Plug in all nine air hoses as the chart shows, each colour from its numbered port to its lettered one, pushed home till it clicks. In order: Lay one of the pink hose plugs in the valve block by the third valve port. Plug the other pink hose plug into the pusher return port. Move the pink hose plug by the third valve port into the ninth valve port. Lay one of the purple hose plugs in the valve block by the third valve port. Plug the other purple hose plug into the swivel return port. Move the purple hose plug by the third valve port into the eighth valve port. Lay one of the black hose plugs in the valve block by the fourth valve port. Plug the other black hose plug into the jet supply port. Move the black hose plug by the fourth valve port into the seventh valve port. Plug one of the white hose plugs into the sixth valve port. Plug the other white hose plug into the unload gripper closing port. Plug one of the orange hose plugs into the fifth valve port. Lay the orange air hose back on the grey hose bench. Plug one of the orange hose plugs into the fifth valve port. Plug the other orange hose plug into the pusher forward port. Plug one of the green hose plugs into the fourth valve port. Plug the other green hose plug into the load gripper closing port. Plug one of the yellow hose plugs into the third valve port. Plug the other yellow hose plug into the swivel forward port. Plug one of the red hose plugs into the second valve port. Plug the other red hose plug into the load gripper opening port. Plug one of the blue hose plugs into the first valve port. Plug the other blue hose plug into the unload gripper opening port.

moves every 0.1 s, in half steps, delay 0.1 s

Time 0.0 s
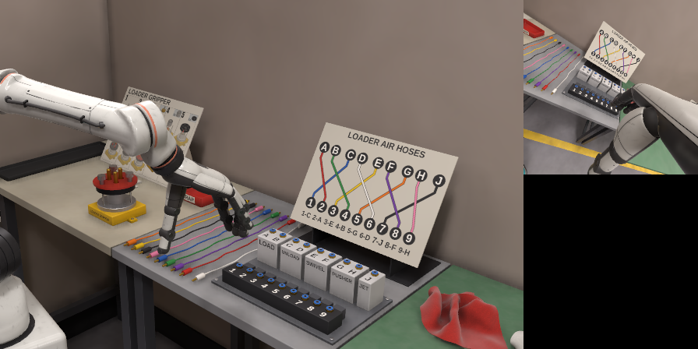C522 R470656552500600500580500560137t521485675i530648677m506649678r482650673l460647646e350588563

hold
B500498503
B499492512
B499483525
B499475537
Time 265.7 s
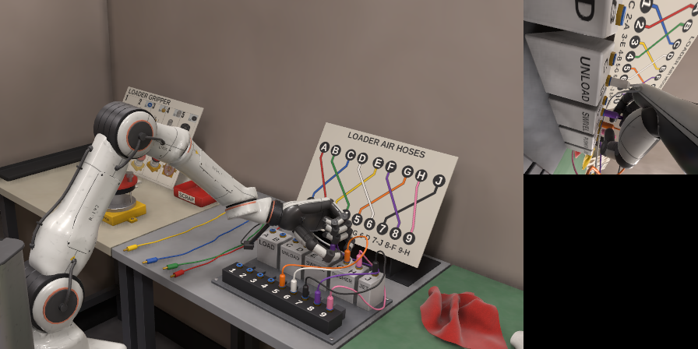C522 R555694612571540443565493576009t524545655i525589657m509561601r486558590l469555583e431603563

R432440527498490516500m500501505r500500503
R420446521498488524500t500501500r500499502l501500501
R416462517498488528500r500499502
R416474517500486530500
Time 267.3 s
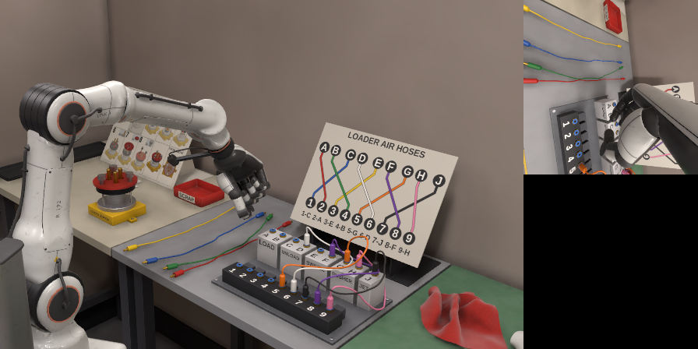C522 R492682628536587466512531594008t524546655i525588657m509562606r486557594l470555585e407589540

R422504519501480544500
R420510519501480544500
R418516519499480544500
R414524521499480544500
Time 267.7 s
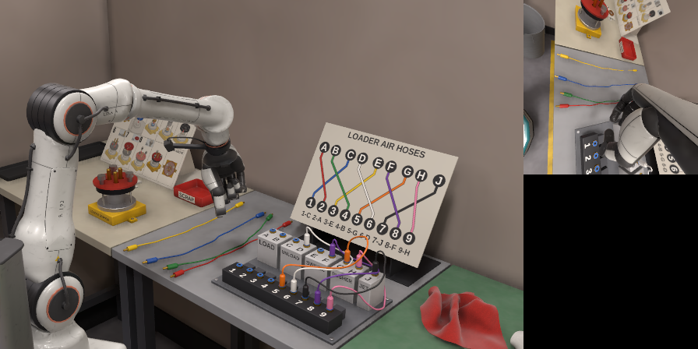C522 R473684633513594470487532594008t524546655i525588657m509562606r486557594l470555585e410590544

R418538519499480544500
R426554517501482542500
R434572515501482542500
R448588513498484538500
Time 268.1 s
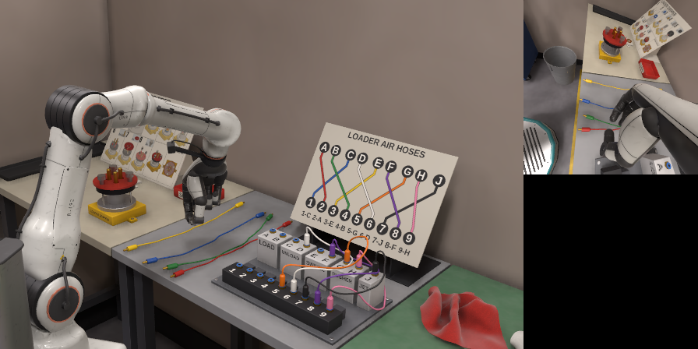C522 R455695637490595469464525590008t524546655i525588657m509562606r486557594l470555585e417594553

R462592510498488532500
R472590506500490526500
R482578502502494518500
R488564498
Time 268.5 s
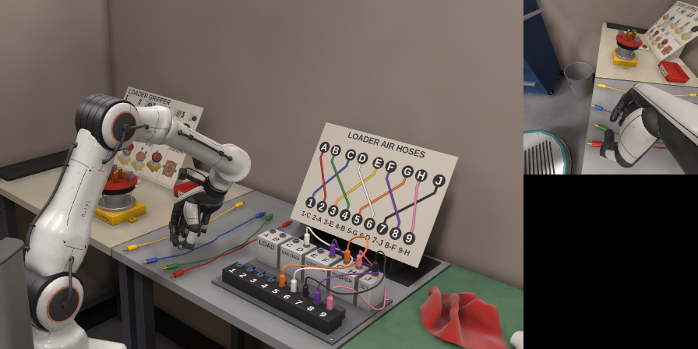C522 R448714639475591467452519586008t524546655i525588657m509562606r486557594l470555585e427601564

R494546498
R498524498500500500500
hold
R500498498502500500500
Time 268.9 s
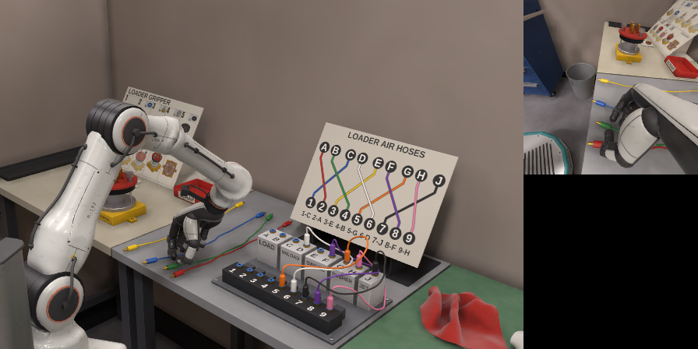C522 R448721639474590466452518586008t524546655i525588657m509562606r486557594l470555585e429604567

hold
hold
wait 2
R496500498
R494504496500502498500
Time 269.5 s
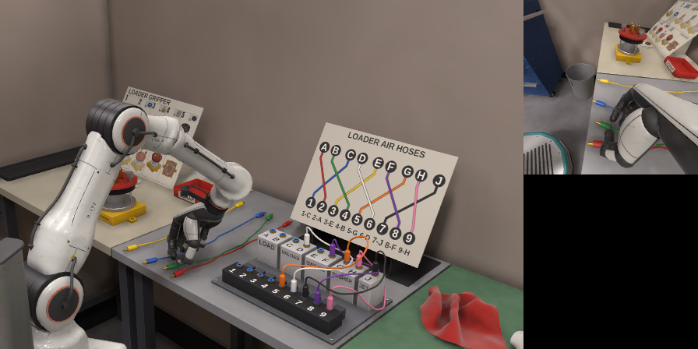C522 R447721639474591467452517586008t524546655i525588657m509562606r486557594l470555585e429603567

R492506494502502496500
R492506494502502496500
R492506496502502498500
R496506498
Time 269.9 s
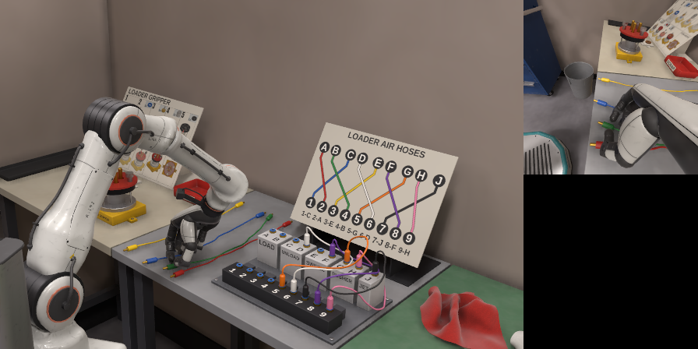C522 R446722638475592468454518587008t524546655i525588657m509562606r486557594l470555585e428602566

R498506498
R500506498
R500506498
R500506498
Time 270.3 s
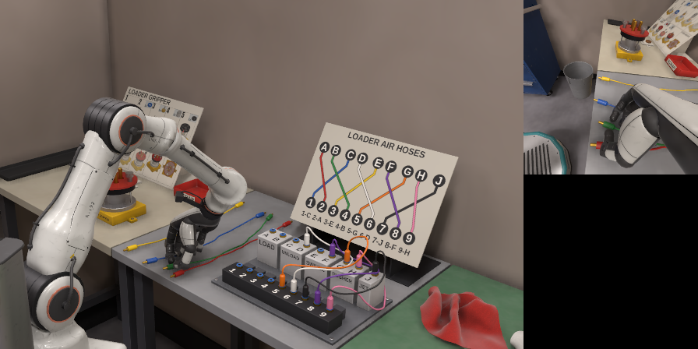C522 R446724638475592468454518587008t524546655i525588657m509562606r486557594l470555585e428603566

R498508498
R500498498
hold
hold
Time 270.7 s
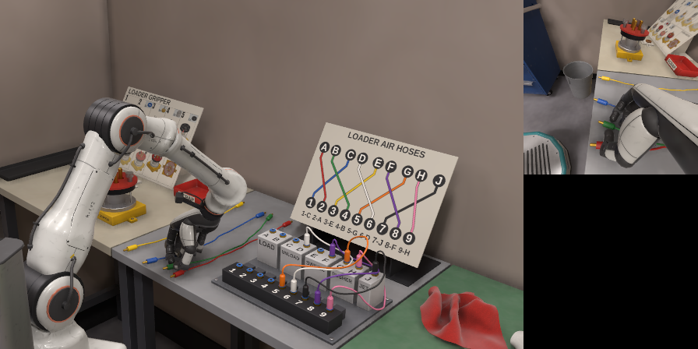C522 R446724638475592469454517587008t524546655i525588656m509562606r486557594l470555585e428603566

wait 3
Rt500501500i500499500
R498498498t500504500i500495500
hold
Rt500504500i501495500
Rt500503500i501495500
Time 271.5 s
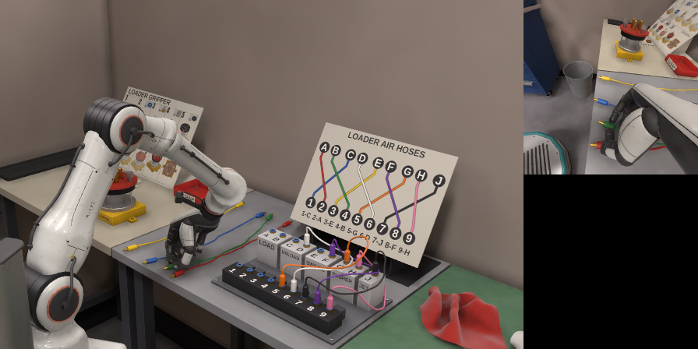C522 R446724638475592469454518587002t525550655i526583657m509562606r486557594l470555585e428603566

Rt500503500i501495500
Rt500503500i500495500
Rt500501499i500498499m500500499
Rt501511494i502489494m500500496r500500497l500501497
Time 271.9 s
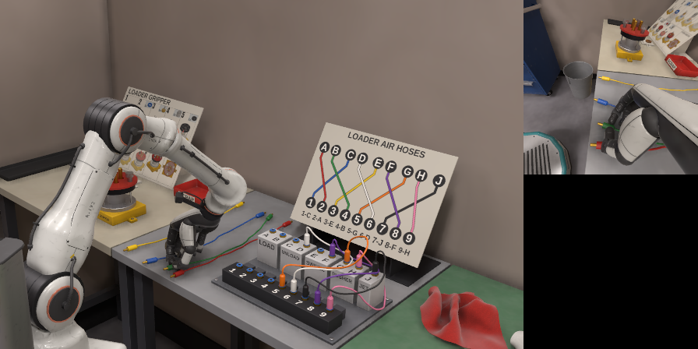C522 R446724638475592469454518587000t524551655i526579657m509562606r486557594l470555585e428603566

Rt503521488i504481487m500499495r500500496l501500496
Rt503524486i505478485m500500495r500500496l501501496
Rt502520489i503481488m500500495r500500496l501501496
R500496498t502517492i503484491m500500495r500500496l501501496
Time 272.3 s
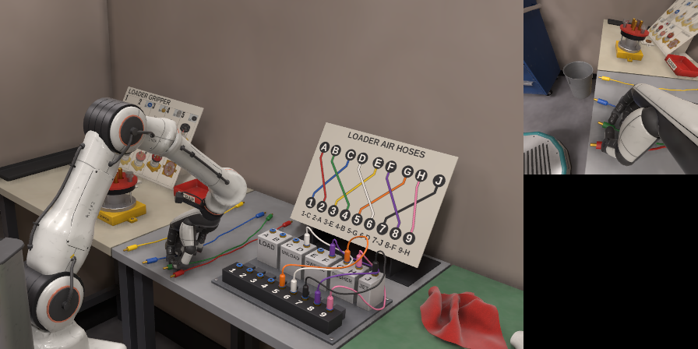C522 R446724638475592469454518587000t525552654i527579657m509562599r486557589l470556580e428603566

Rt501512494i502487493m500500496r500501496
R500494498i501488493m500500496r500501496l500501497
R496474498m500500496r500501496l500501497
R490448498500500498500m500500496r499501496l500501497
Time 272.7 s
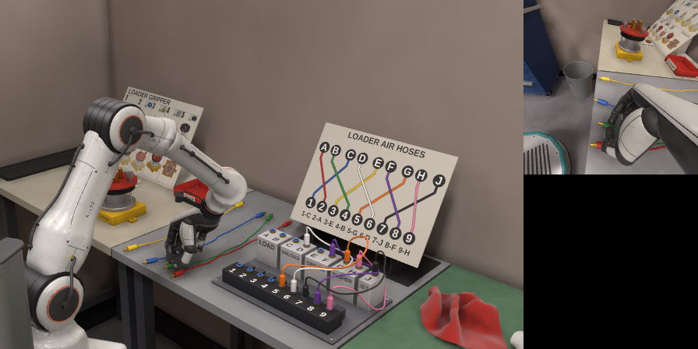C522 R446722638475592469454517587000t524552655i527579657m509562594r486558584l470558576e427602565

R476422494500504492500i502487493m500501496r499501497l500501497
R460404491500506486500t502514493i502486492r499502498
R446394489500508482500t502517491i502483490m500502498r500502498l500501498
R436392489500510478500t503520489i503481488
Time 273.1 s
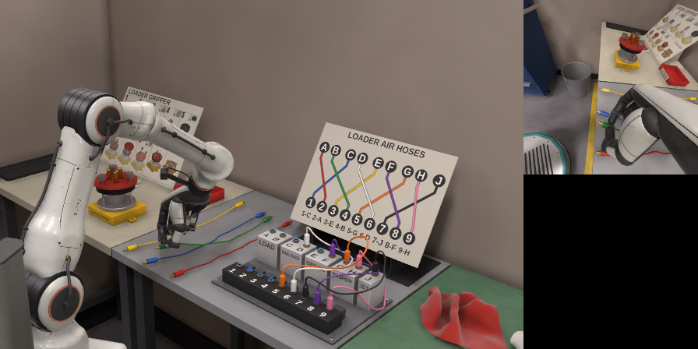C522 R438703637483594470460521589000t525552655i530578657m509563590r486560580l469559573e414593552

R432396489500510476500t503522488i500479486r500502499
R430402487500510474500t505525486i497478485
R428406487500512474500t506526485i503476483
R430412487500512474500t507526485
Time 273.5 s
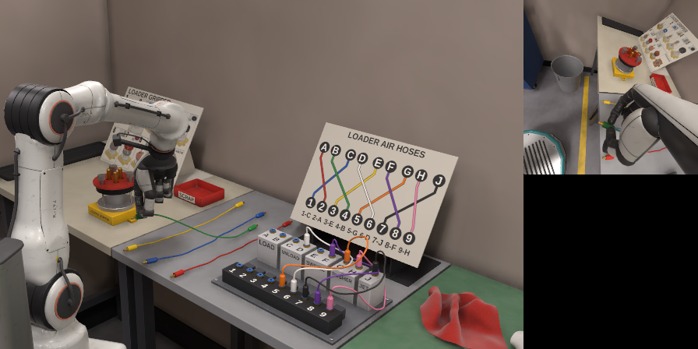C522 R424681634499596471473527592000t522552655i527579657m509564589r486561579l469559572e399588531

R434414487500512472500
R438410485500512470500
R460410477500514470500
R494416466500514470500
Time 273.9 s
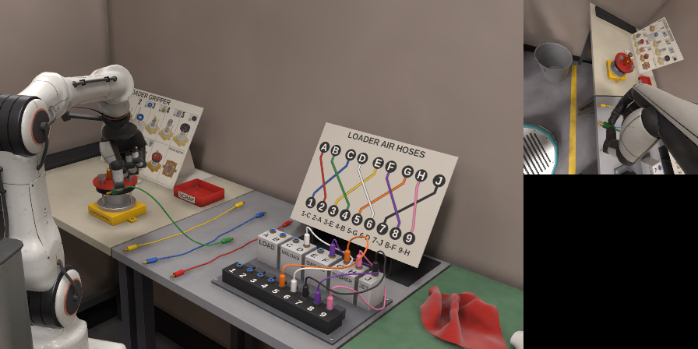C522 R413662631518594471490531595000t522552655i526579657m509564589r486561579l469559572e396589516

R540440461500516466500
R582478463498516464500
R606510469498516464500
R612526473498516462500
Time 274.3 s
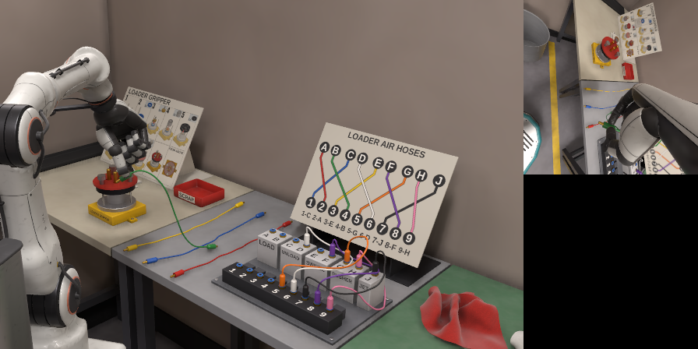C522 R428655623538587469510529595000t522552655i526579657m509564589r486561579l469559572e395590509

R612536475497516460500
R610540479497516460500
R608542479500516462500
R608544479500516462500
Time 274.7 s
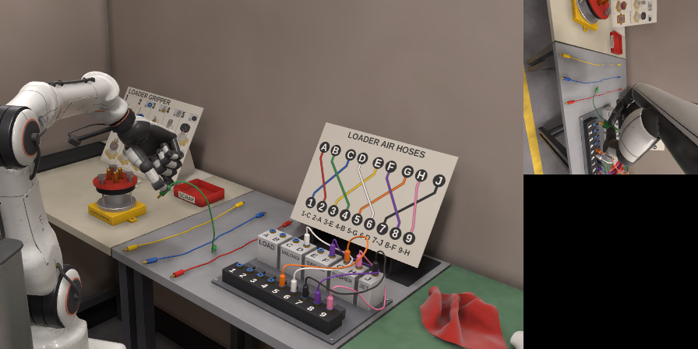C522 R453662617556574463530524592000t522552655i526579657m509564589r486561579l469559572e394590510

R608546477500514462500
R608550477500514464500t509526485i505476483
R608552477500512466500
R606554477498512468500
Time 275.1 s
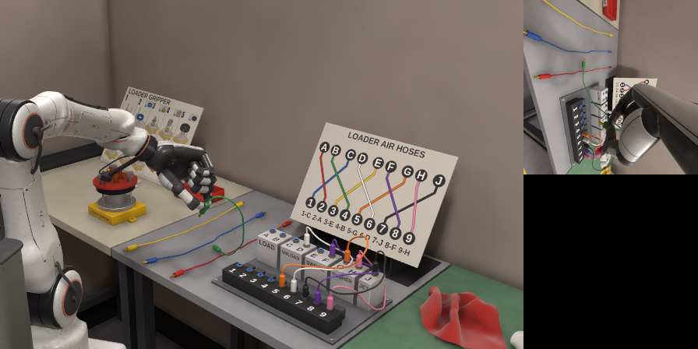C522 R477671613567559456546514588000t523552655i527579657m509564589r486561579l469559572e394588518

R604558475498510468500
R604562475500510470500
R594566473500508474500
R584574473500506478500
